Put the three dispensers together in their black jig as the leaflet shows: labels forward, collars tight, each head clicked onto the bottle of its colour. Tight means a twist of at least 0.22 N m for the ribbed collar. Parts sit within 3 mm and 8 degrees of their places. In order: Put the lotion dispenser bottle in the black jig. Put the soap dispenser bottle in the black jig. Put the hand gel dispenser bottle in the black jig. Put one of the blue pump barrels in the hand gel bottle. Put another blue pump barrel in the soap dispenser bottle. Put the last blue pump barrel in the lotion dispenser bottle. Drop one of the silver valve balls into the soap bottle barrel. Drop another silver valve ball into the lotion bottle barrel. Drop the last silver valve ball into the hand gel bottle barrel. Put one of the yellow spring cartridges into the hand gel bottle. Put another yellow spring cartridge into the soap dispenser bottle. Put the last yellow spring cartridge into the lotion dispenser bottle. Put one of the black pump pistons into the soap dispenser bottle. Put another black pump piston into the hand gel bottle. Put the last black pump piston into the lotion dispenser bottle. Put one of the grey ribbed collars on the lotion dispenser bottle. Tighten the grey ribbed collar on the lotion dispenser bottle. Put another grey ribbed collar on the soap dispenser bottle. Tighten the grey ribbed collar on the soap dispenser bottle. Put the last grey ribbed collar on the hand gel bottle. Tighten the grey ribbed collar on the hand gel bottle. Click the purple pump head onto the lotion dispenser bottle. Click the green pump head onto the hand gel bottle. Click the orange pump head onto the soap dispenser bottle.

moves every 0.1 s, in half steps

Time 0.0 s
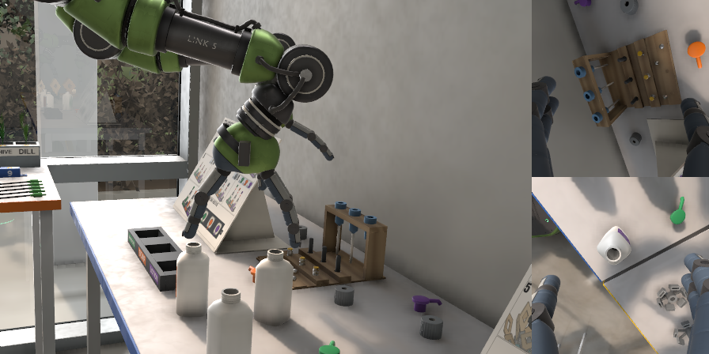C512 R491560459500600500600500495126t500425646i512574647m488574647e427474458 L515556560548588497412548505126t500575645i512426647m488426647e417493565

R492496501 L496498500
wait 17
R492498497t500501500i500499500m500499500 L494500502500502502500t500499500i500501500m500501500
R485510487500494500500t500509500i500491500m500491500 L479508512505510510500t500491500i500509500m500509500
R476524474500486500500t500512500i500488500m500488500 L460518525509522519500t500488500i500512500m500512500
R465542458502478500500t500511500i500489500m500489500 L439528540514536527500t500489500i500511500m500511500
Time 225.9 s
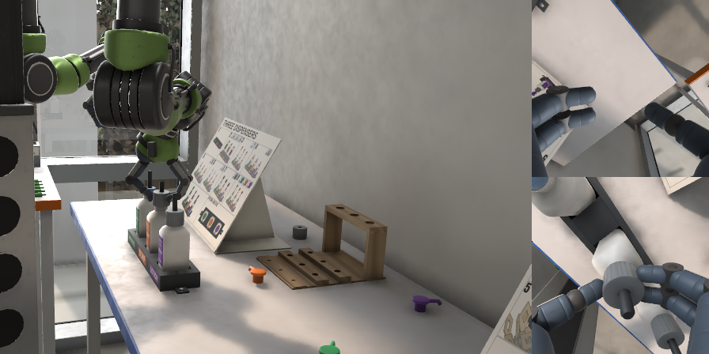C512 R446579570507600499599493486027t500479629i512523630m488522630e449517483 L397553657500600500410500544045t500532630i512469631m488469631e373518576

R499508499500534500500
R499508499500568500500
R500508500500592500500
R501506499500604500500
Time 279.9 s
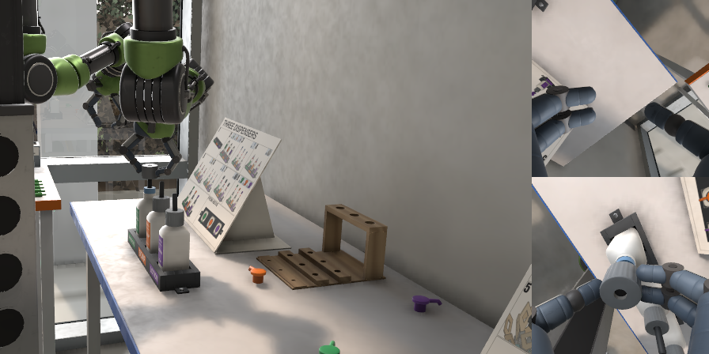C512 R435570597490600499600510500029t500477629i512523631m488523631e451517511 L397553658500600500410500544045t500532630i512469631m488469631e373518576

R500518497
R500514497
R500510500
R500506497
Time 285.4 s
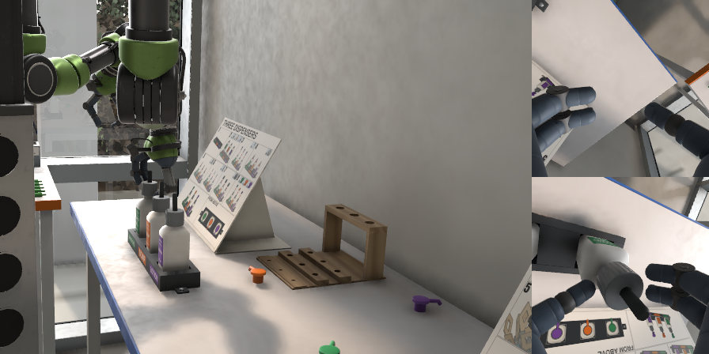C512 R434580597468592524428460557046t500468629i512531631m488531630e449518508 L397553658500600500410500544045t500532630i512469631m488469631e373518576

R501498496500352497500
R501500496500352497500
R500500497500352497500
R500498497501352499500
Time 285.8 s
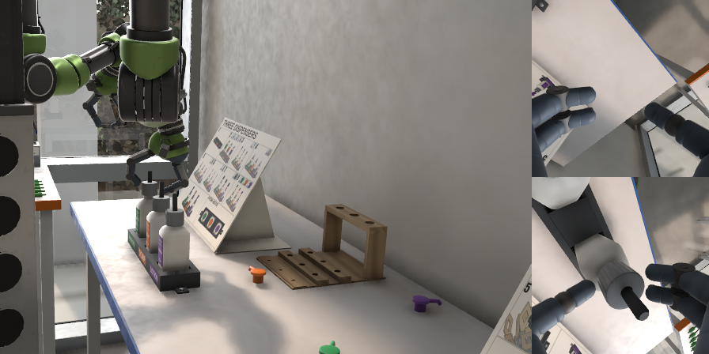C512 R434580596461592492410460482046t500468629i512531631m488531630e449517512 L397553658500600500410500544045t500532630i512469631m488469631e373518576

R500498497501352499500
R500498497503354500500
R500500497500354500500
R501500499500356500500t500502500i500497500m500498500
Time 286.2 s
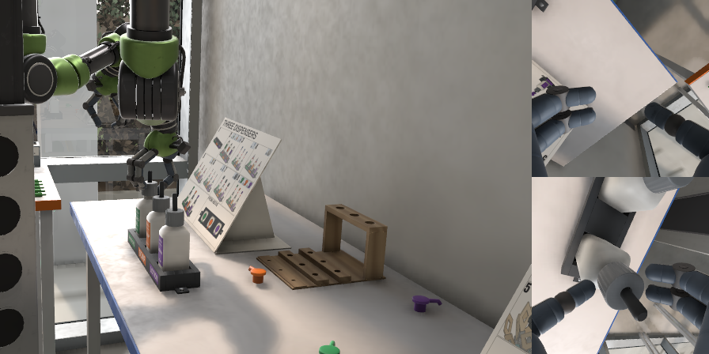C512 R434580595481592465455460420046t500468629i512531631m488531630e448517515 L397553658500600500410500544045t500532630i512469631m488469631e373518576

R500500500503392500500t500505500i500495500m500495500
R501502499503438500500i500495500
Rt500505500i500495500m500495500
Rt500505500i500495500m500495500
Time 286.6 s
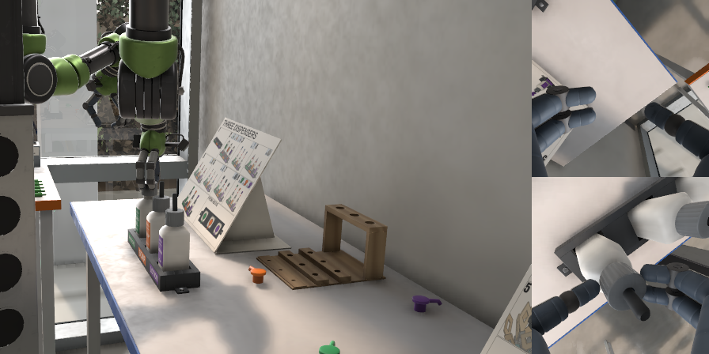C512 R435581596500592461498461408037t500473629i512526631m488526630e448516516 L397553658500600500410500544045t500532630i512469631m488469631e373518576

Rt500504500i500495500m500495500
Rt500499500i500500499m500495500
Rt500503498i500497498m500498499
Rt500509496i500494497m500495498
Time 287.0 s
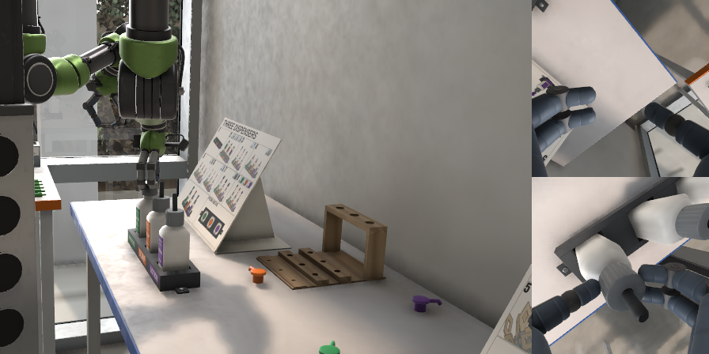C512 R435581596500592461498461408033t500473629i512524630m488523631e448517516 L397553658500600500410500544045t500532630i512469631m488469631e373518576

Rt500512494i500492497m500494497
Rt500511495
R500498497500518500500i500491497m500492497
R500500497500560500500t500510496
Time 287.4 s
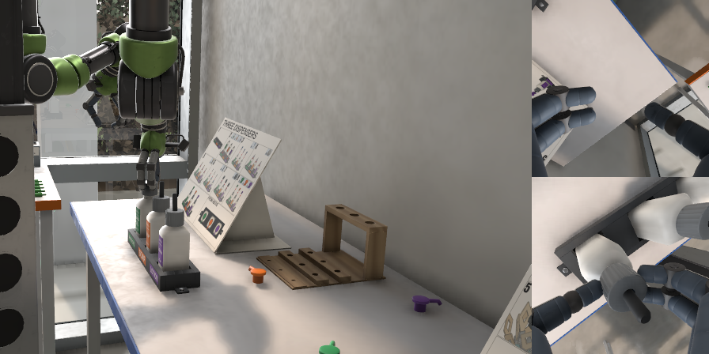C512 R435581596499592461496461408030t500476628i512524630m488523630e448517516 L397553658500600500410500544045t500532630i512469631m488469631e373518576

R501502496500600500500
R503502497500626500500i500491497
R501500496500636500500t500511496
R500500497500640500500m500491496
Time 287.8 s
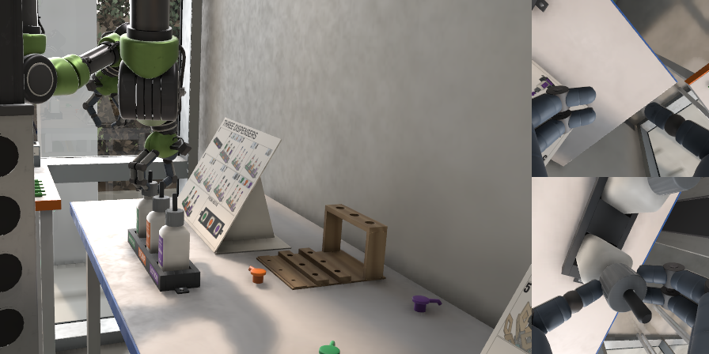C512 R435581596475592470441461429030t500476628i512523630m488523630e449517514 L397553658500600500410500544045t500532630i512469631m488469631e373518576

R500500497500642500500
R500500497500640500500
R500500497500640500500
R500500497500640500500
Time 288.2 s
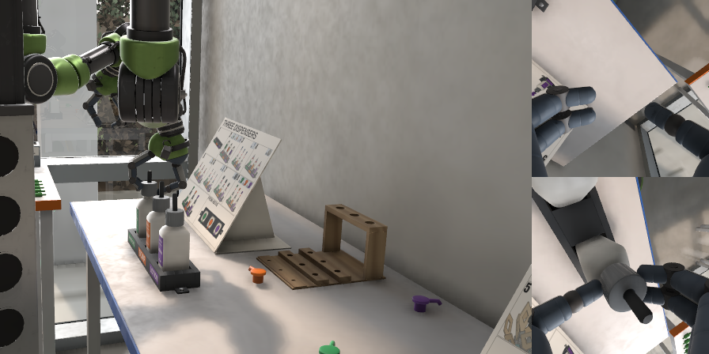C512 R434581596461592498408461495030t500476628i512523630m488523630e449517510 L397553658500600500410500544045t500532630i512469631m488469631e373518576

R500500497499640501500
R499500499499640501500
R499502499499640501500
R500500497499640501500
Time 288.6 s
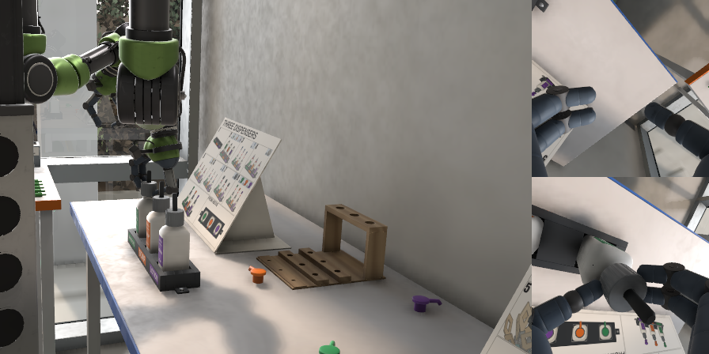C512 R434581597472592528434461564030t500476628i512524630m488523630e449518507 L397553657500600500410500544045t500532630i512469631m488469631e373518576

R500500497500640500500
R501500499500640500500
R500500500500640500500
R500500500499640501500
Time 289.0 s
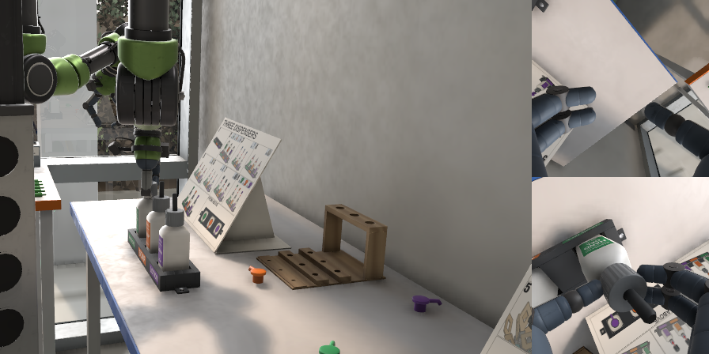C512 R435581597501592539502461592030t500476628i512524630m488523630e449518506 L397553657500600500410500544045t500532630i512469631m488469631e373518576

R499500499499640501500
R500500497501642501500
R500500497501642501500
R498500496501642501500
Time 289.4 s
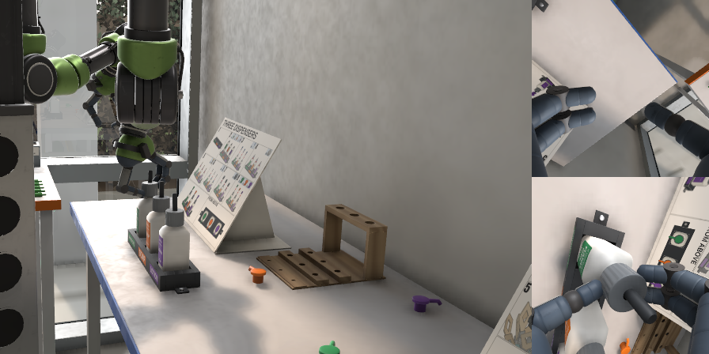C512 R436581597530592526569461560030t500476628i512524630m488523630e448518509 L397553658500600500410500544045t500532630i512469631m488469631e373518576

R500500497500640500500
R500500497500640500500
R500500497500640500500
R500500497503640500500
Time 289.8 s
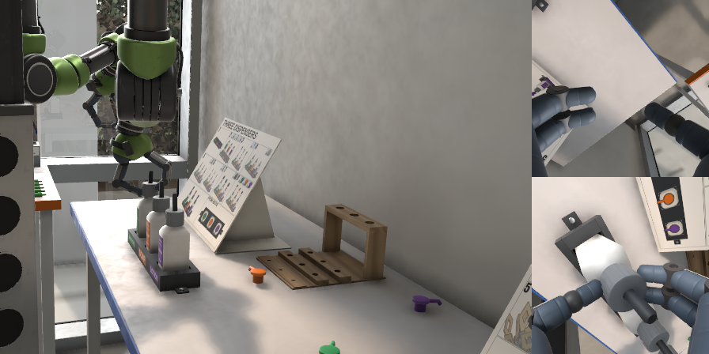C512 R436581596539592495591461490030t500476628i512523630m488523630e448517513 L397553658500600500410500544045t500532630i512469631m488469631e373518576

R500500497503640500500
R500500497501640499500
R500500497500622500500t500506498i500494498m500494498
R499498499500580500500t500501500i500499500m500499500
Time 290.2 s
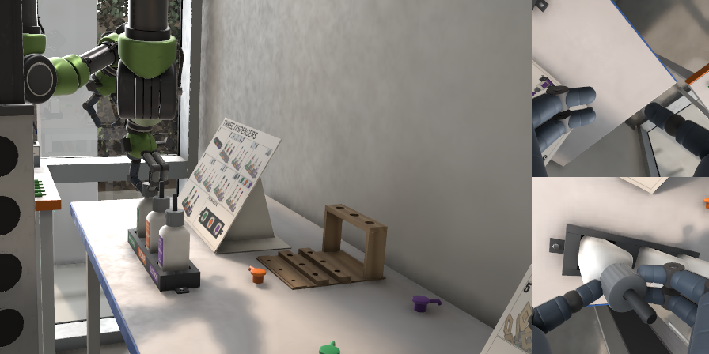C512 R436582596527592471562461432030t500476628i512524630m488523630e447517515 L397553658500600500410500544045t500532630i512469631m488469631e373518576

R498498496500522500500t500499500i500501500m500501500
R498498496501454499500t500498500i500503500m500502500
R498498496501402499500t500497500i500504500m500503500
R498496496500372500500t500494500i500506500m500506500
